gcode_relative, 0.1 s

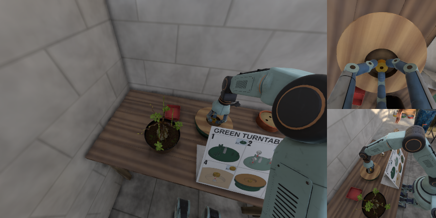R 524 44 88, 0 0 -100, -100 10 0, 23, tips 0 -19 147, 17 10 146, -18 10 147. Base. Camera 52 231 644, 64 17 -75, 26 -96 0

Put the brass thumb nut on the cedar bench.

G91 G1 X-0.4 Y-0.1 Z1.0 A0.0 B0.0 C0.0 S8.7
